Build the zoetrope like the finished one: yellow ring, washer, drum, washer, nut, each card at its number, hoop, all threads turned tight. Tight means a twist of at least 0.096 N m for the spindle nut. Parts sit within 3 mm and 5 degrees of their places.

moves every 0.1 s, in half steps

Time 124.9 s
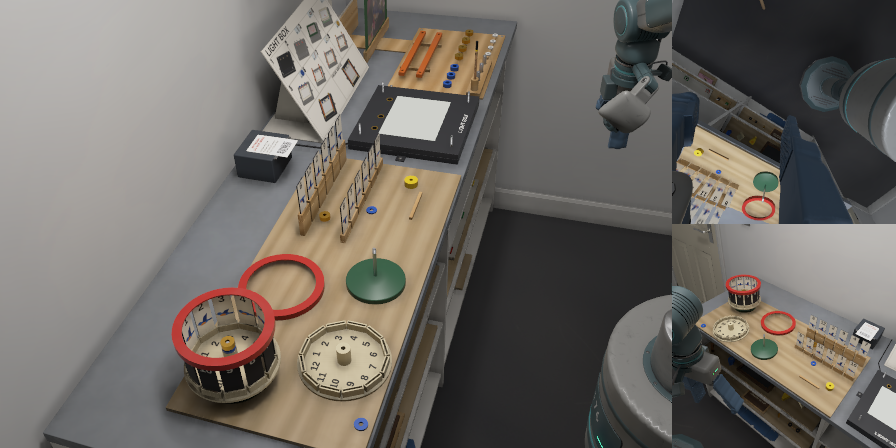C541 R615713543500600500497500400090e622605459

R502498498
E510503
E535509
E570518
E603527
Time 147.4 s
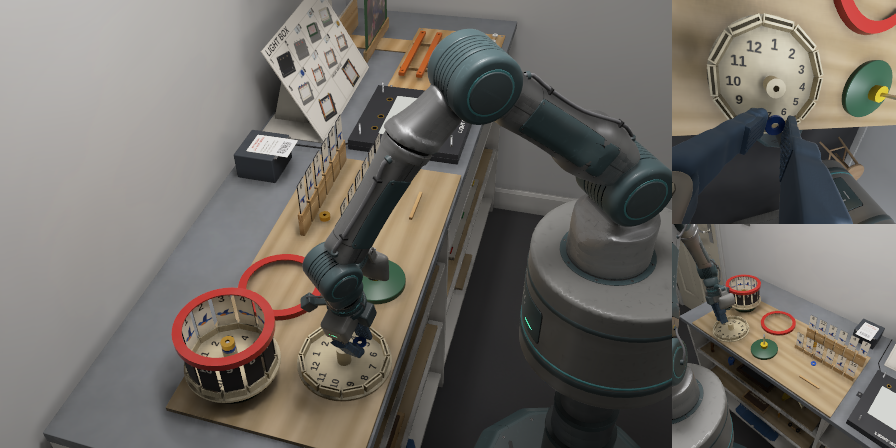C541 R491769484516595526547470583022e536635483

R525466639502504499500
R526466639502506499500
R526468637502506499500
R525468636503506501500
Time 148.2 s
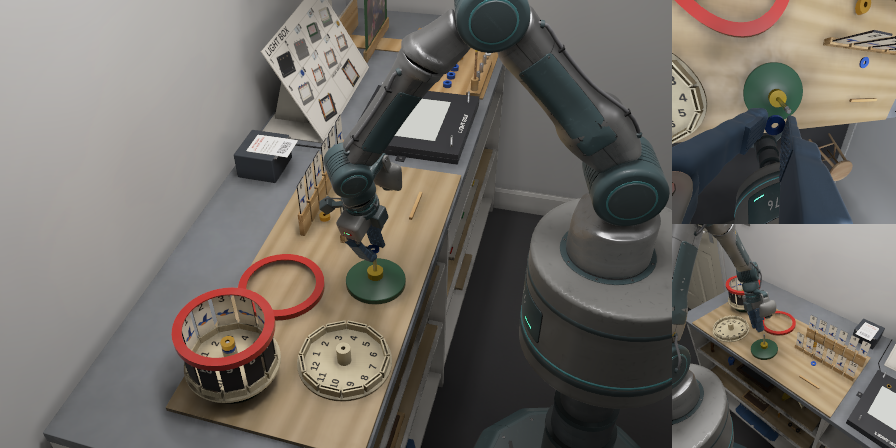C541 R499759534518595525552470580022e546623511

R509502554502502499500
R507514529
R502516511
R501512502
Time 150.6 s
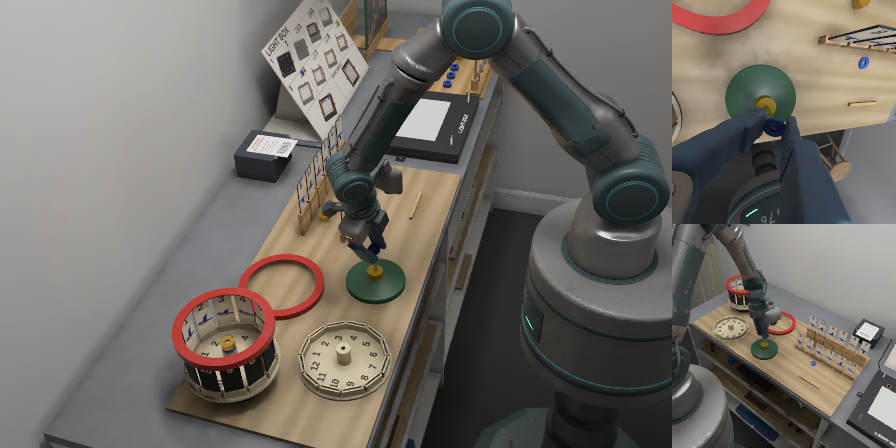C541 R500766538519595527553467578023e540627514

R501514497499500498504
hold
hold
R501506497
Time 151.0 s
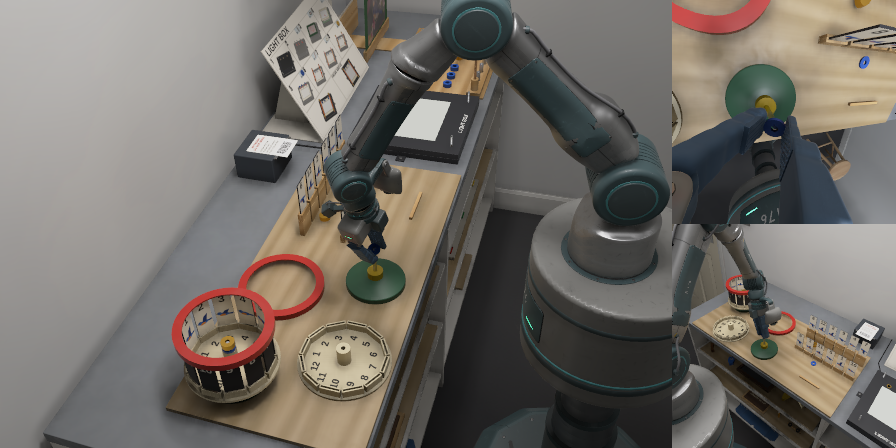C541 R500766538519594527553467578023e540628514

R501496497
R501486497
R501474497
R506476501499500503500
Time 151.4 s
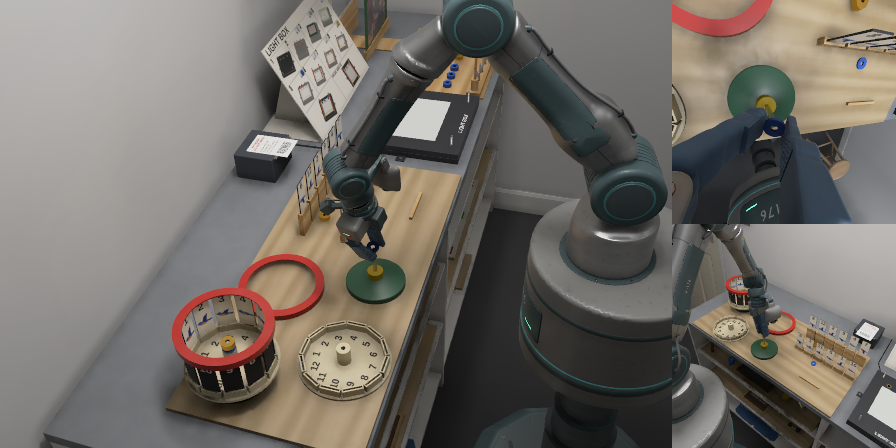C541 R499763538519594527552467579023e542626514

R508484504
R505492504
R502494503
hold
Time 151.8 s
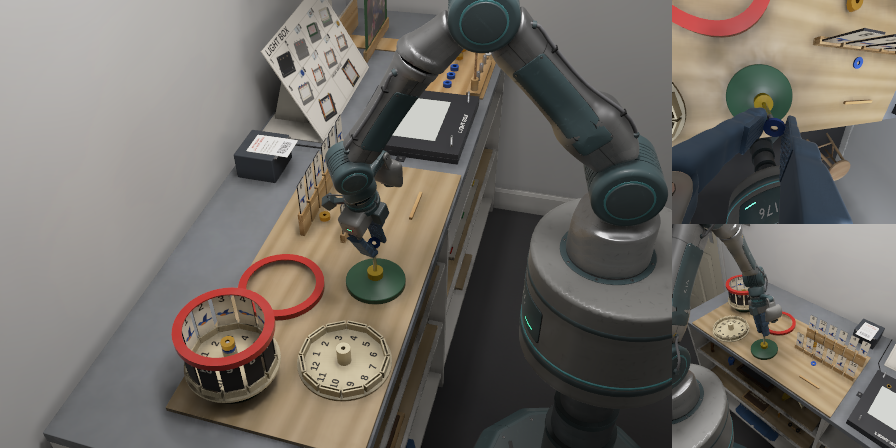C541 R500762539518595526553468579023e544625515

R503498501498500501500
R502498499
hold
hold
R503498498494502499500
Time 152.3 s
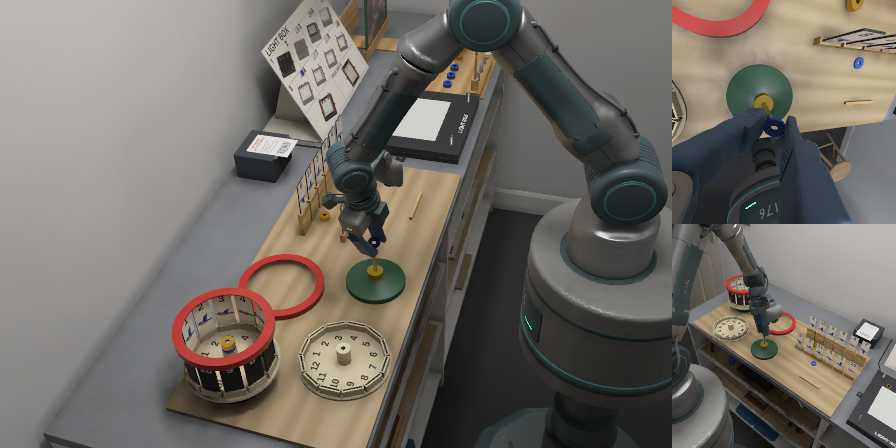C541 R500762539518595525553469579023e544624515

R503498498487506499500
R503498498479510497500
R503498498473514499500
R502498496470514499500
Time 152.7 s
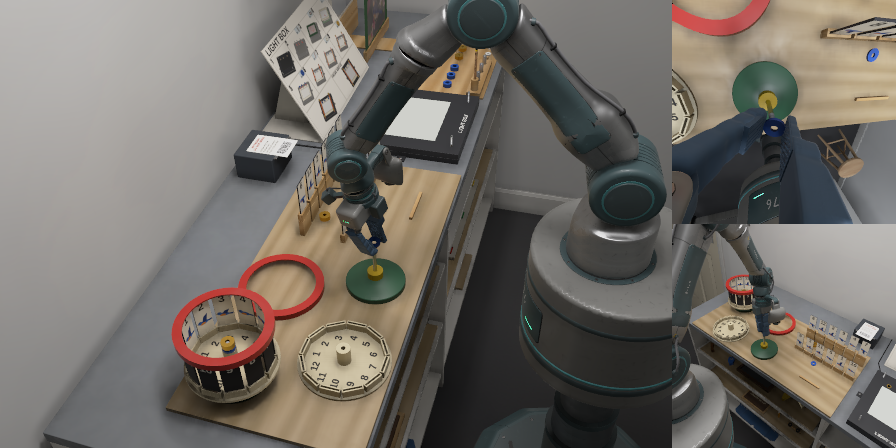C541 R500762538520597512557478579023e544625519

R502496496470514500500
R503496495470514498500
R503496495473512499500
R502496496480510501500
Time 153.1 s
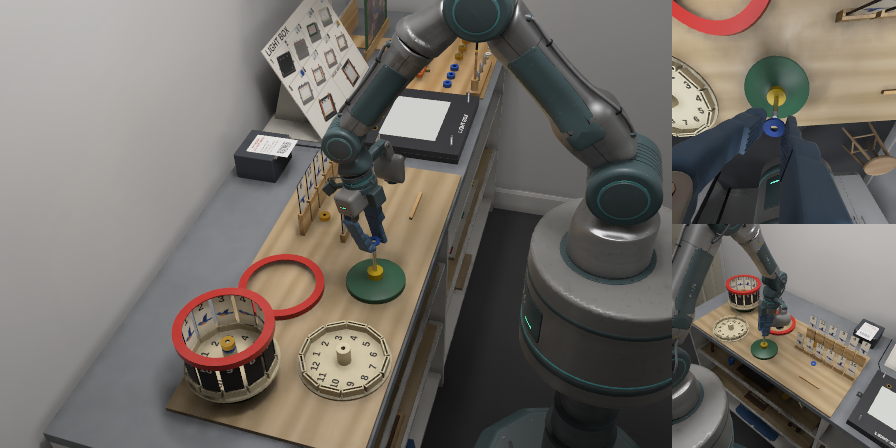C541 R500762538521597490565494576023e545626526

R502496496487506501500
hold
R501498499497502500500
hold
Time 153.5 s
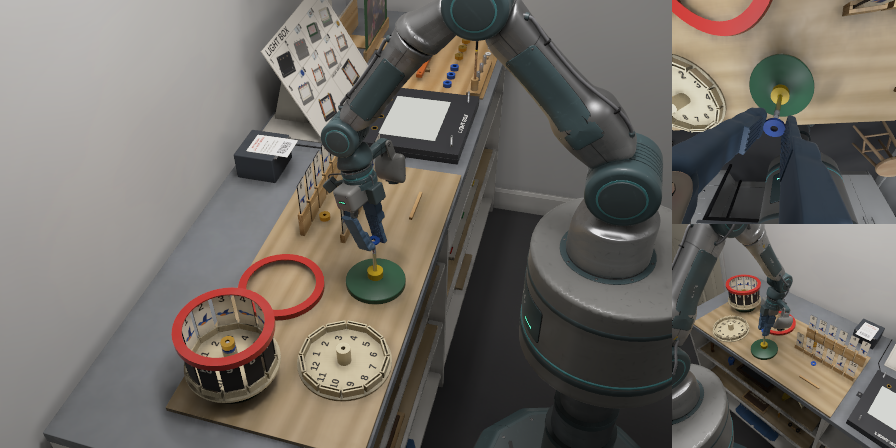C541 R500761537521596484567498574023e545627528

hold
hold
R502512496
R502526496
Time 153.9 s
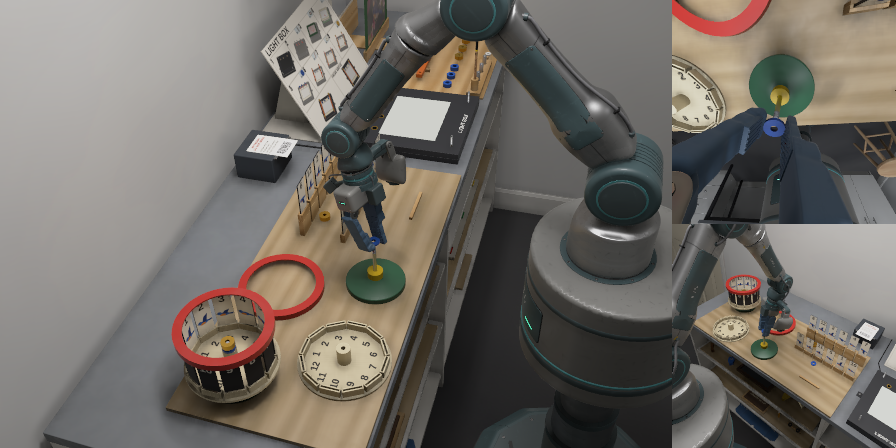C541 R500763537521596483567499574023e544627528

R503530497
R501522499
R503510497
R503502497
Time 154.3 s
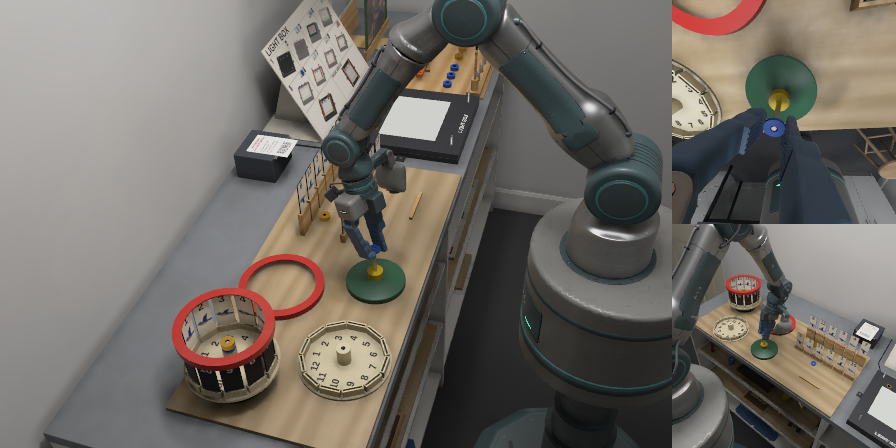C541 R500767537521596483567499574023e541630529

hold
hold
hold
R501504499
R501510499
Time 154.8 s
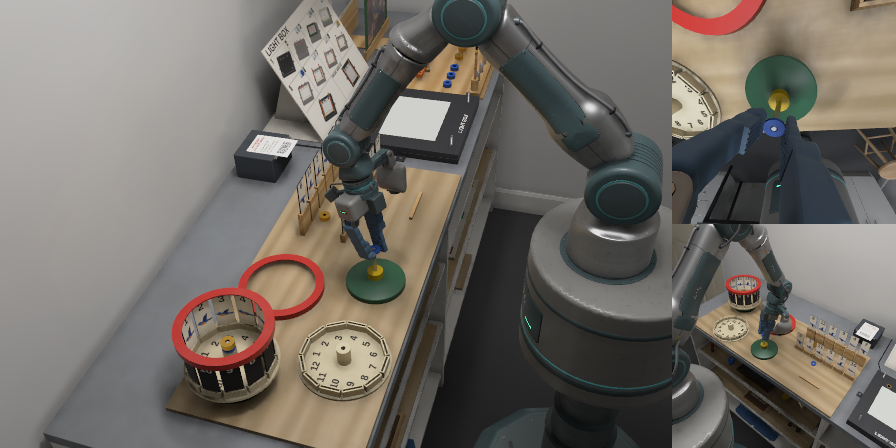C541 R500768537520596483567499574023e541630529

R501512499
R501510499
hold
hold
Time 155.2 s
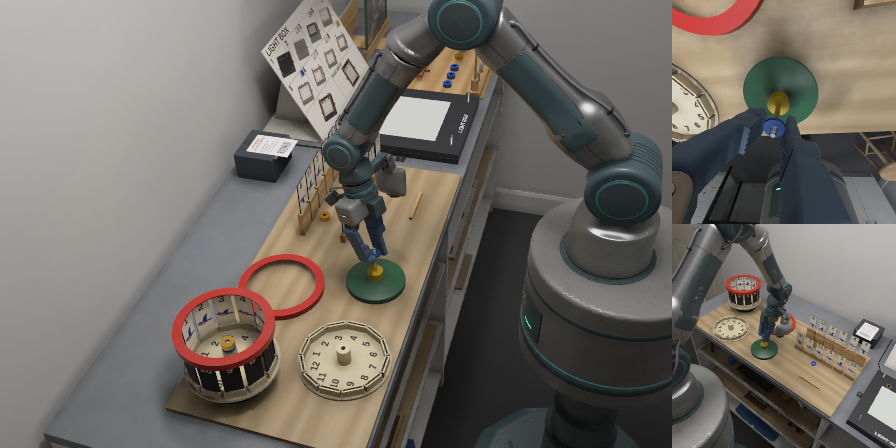C541 R500770537520596483567499574023e540631530

hold
R501506499503500503500
R501514499507500507500
R501522499509500510500
R501522499512500513500
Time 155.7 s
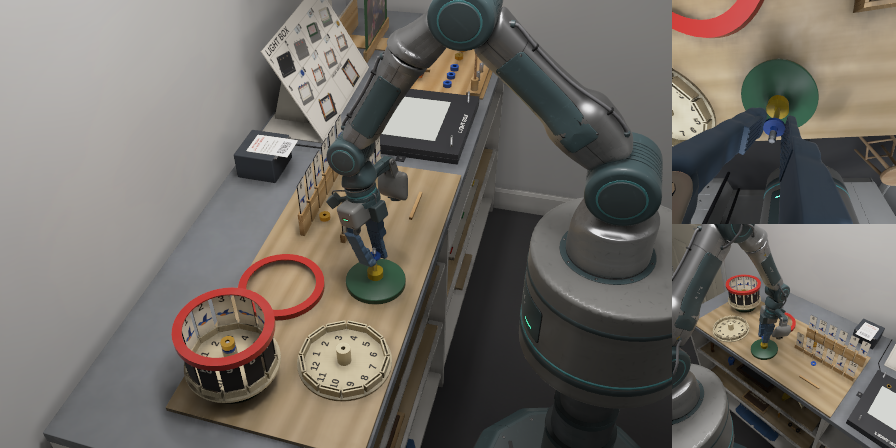C541 R500773537517598487567499574023e540631529

R500522500512498513500
R500520500512498513500
R501518499509500510500
R501516499507500507511
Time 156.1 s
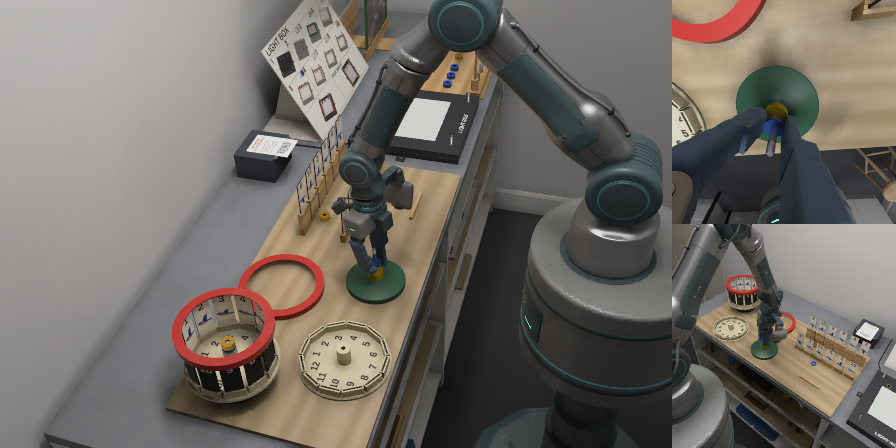C541 R500778538508599494567499574023e539631527

hold
hold
hold
hold
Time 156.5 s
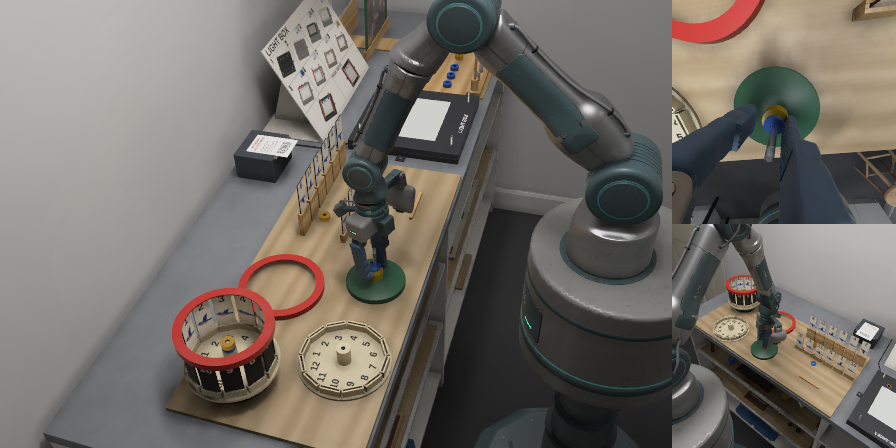C541 R500779538507600496567499574034e539632527

hold
hold
R501498499
hold
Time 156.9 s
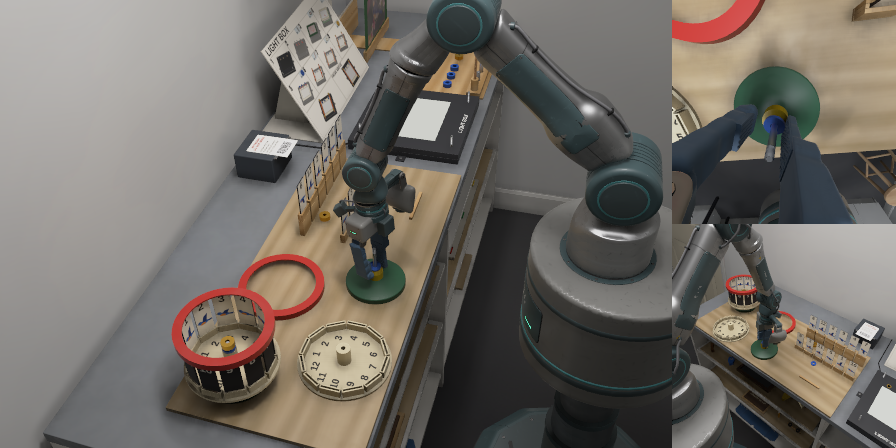C541 R500779538507600496567499574034e539632527

hold
hold
hold
R504488502
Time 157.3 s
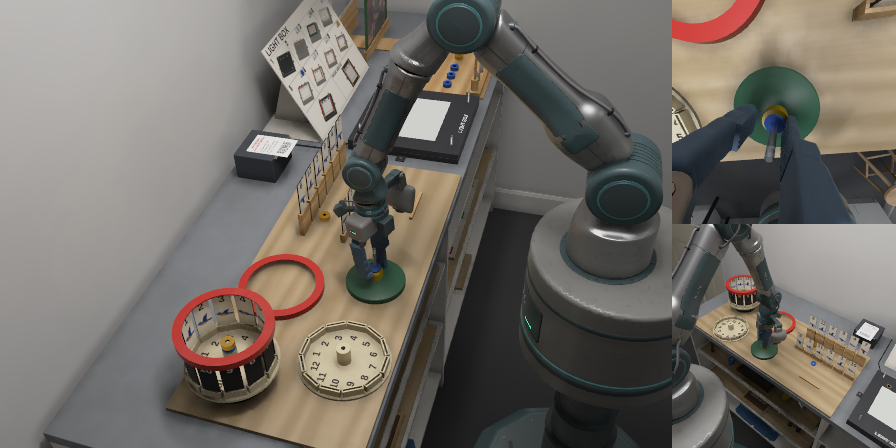C541 R500779538507600496567499574034e539632527

R505474503
R505454503
R503438500
R502422496
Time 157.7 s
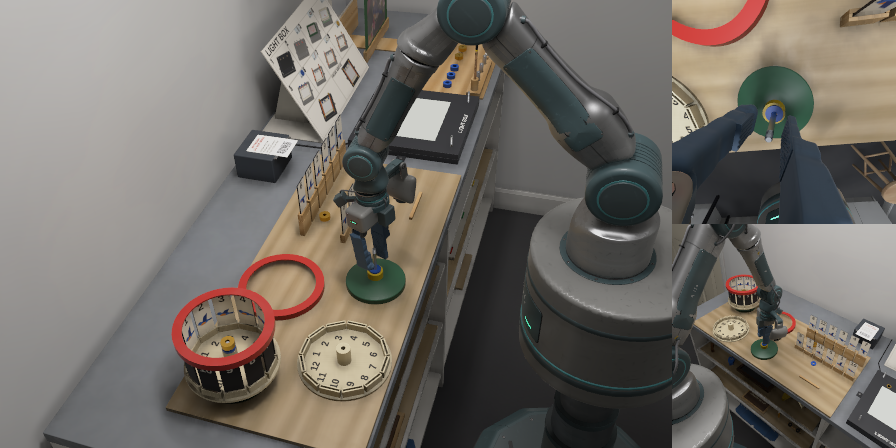C541 R501771538507600496567499574034e544627526

R499420490500500500503
R492436467501500501500
R481460439
R467490403503500503500
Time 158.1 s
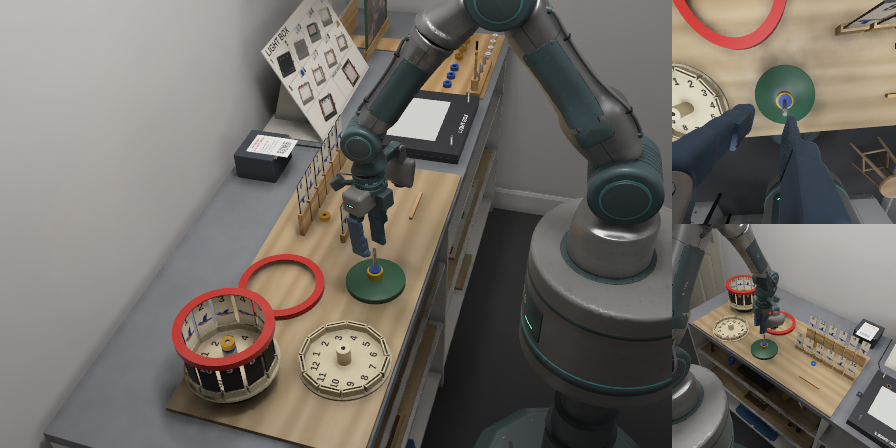C541 R499759533506600496567499574037e551620520

R458510379501500504500
R458524366503500506500
R456526367503500506500
R460524375503500506500
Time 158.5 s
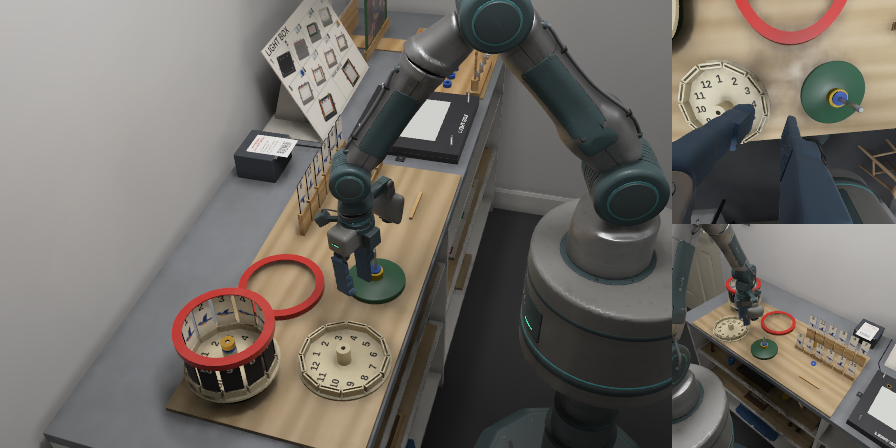C541 R490762508503600499567499574037e546623507

R463520388
R470516409498500504500
R477518429498500504500
R486532454
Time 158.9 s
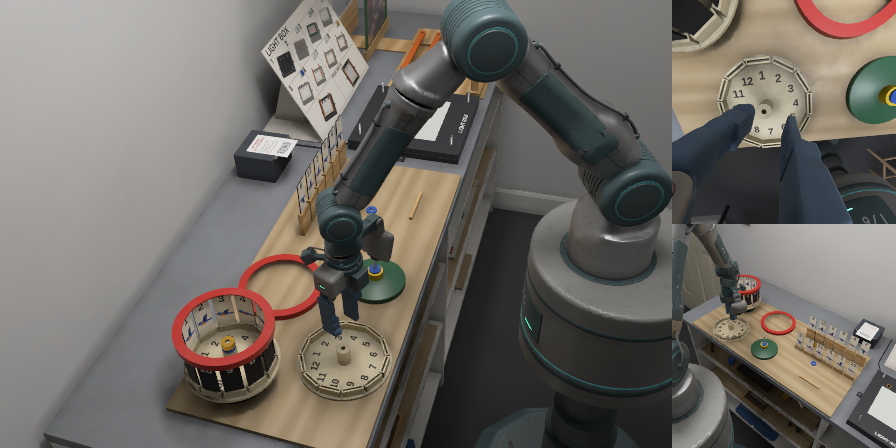C541 R484767489501600500567499574037e541627497

R493546474
R498544491
R501528499
R501512501
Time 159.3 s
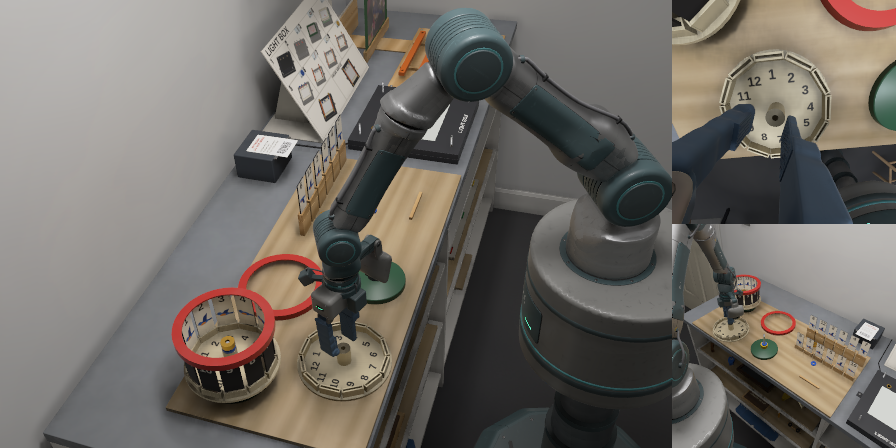C541 R482775485501600500567500574037e536633494

hold
hold
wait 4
R503498503
hold
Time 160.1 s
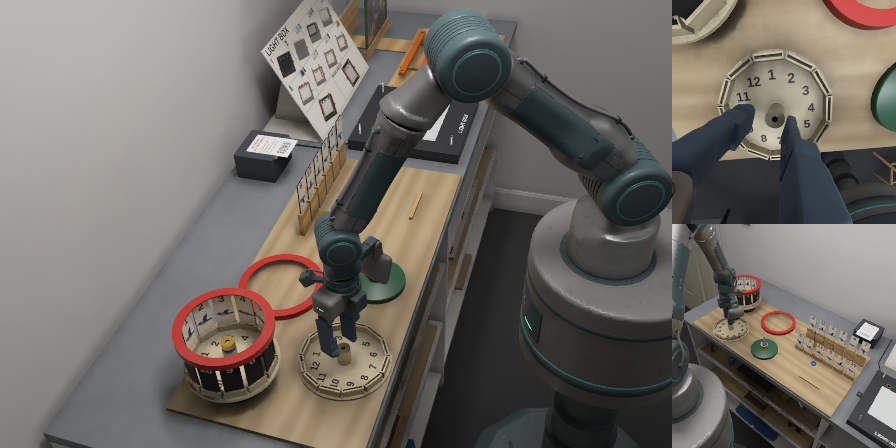C541 R482775485500600500567500574037e535633494

hold
hold
R503512503
R503526503501498501500
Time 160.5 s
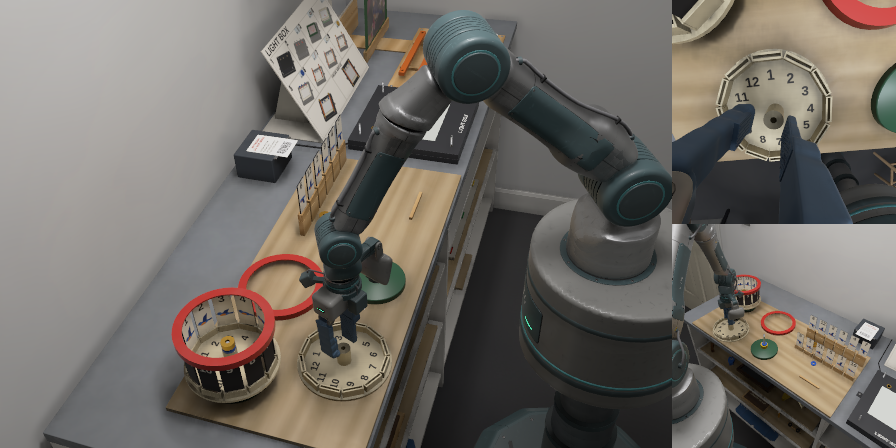C541 R482777486500600500567500574037e535633494

R503536503
R503534500
R503530500
R503524500
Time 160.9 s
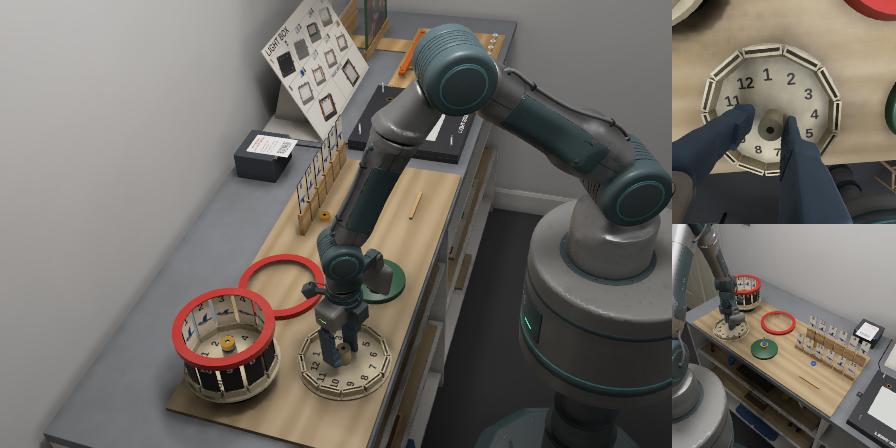C541 R482784486500600500566500575037e531638494

R501514502
R501504502
hold
R503496500500500500463
hold
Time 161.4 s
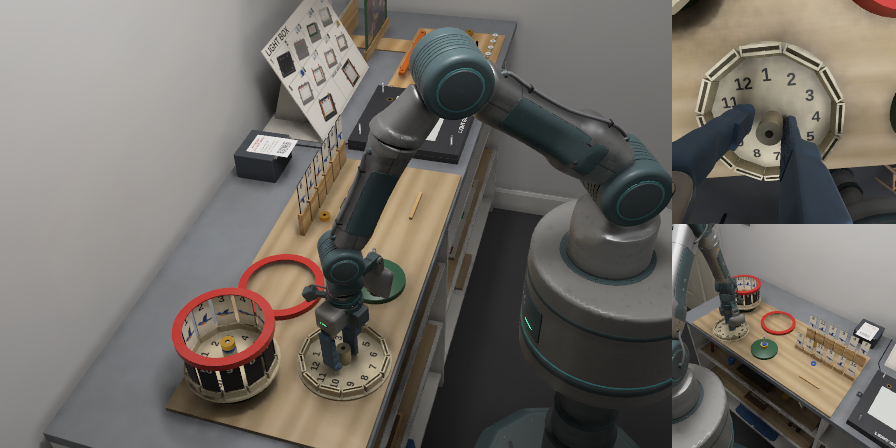C541 R483786486500600500566500575037e530639493

hold
hold
hold
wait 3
R501482502
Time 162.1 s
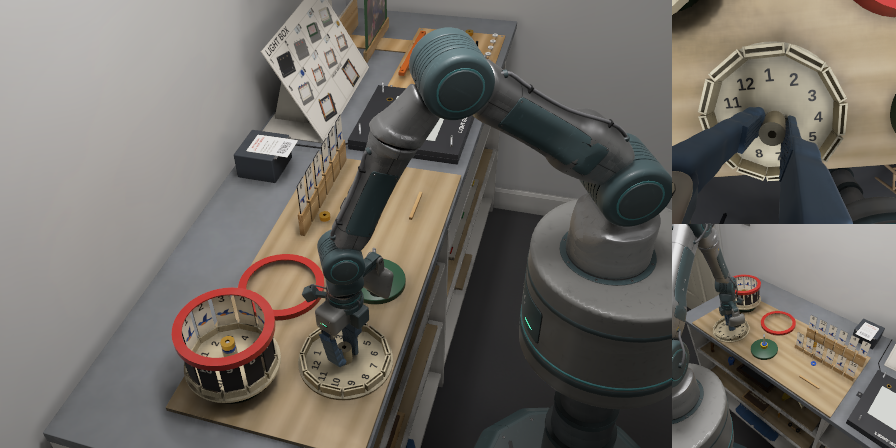C541 R483786486500600500566500575025e530639493

R501462504
R506430516
R513410536
R523400568
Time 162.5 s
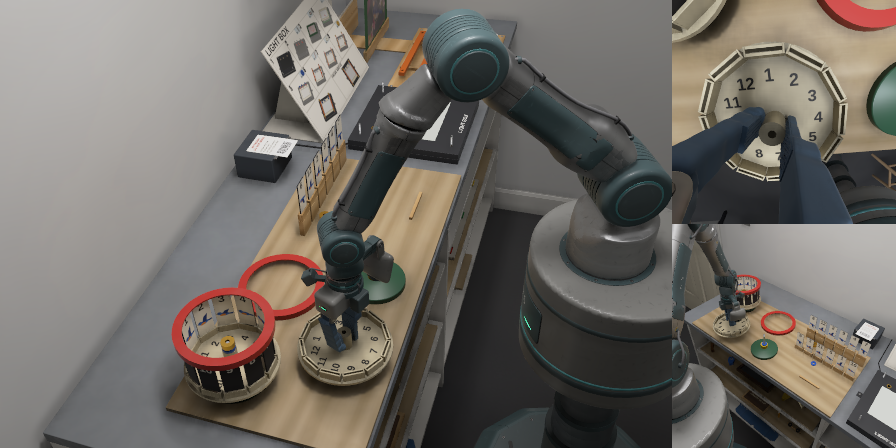C541 R483774489500600500566500575025e537631496

R533408596
R542426618
R544442626
R544454629502502499500
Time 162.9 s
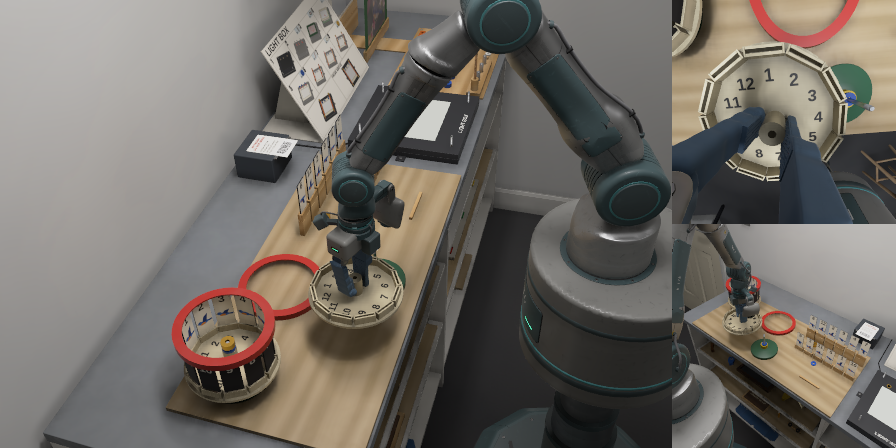C541 R491759510499600499566501575025e549620508

R543460625
R540468612
R533480594
R523504568
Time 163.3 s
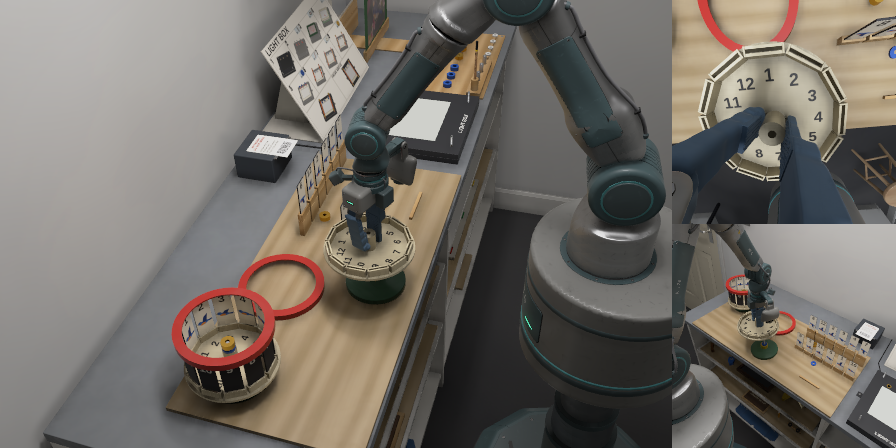C541 R498753532499600499567501575025e557616518

R516526545
R509532522
R504524507
R503512500
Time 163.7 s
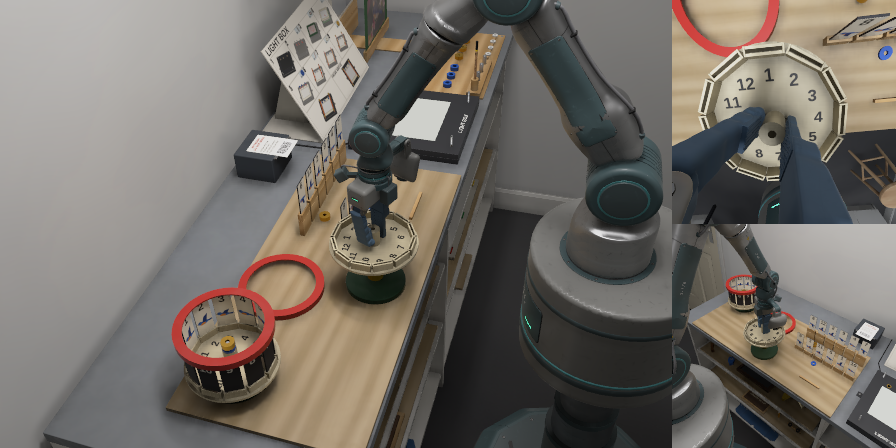C541 R500758538500600500567500575025e555618522

hold
hold
R501498499
hold
hold
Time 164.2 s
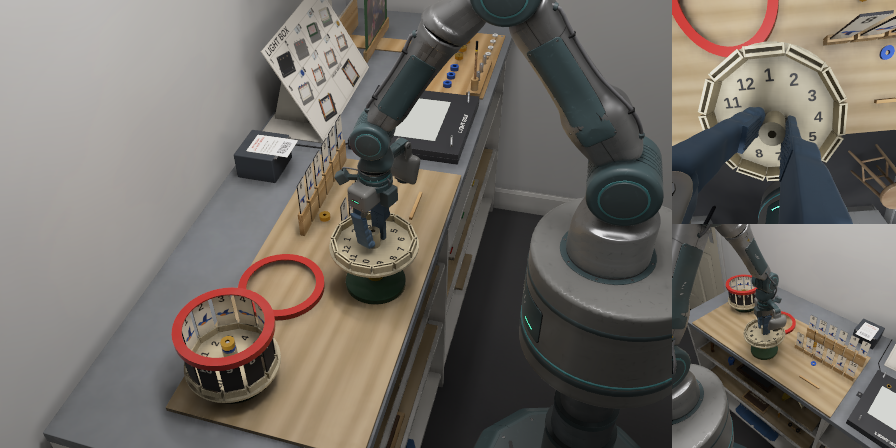C541 R500759539500600500567500574025e554619522

hold
hold
hold
R503496497
R502496496
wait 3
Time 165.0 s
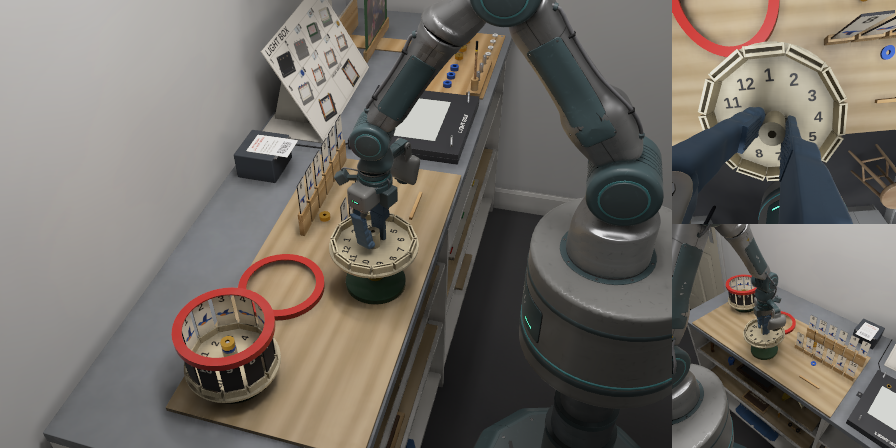C541 R500759538500600500567500574025e554619522

R503504497
R504512499
R503516500
R501516499
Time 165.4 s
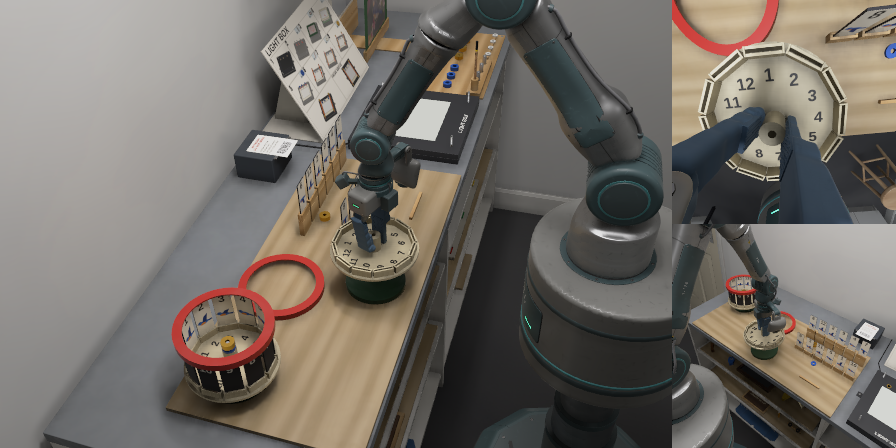C541 R500762538500600500567500574025e552620523

R501514499
R503512497
hold
hold
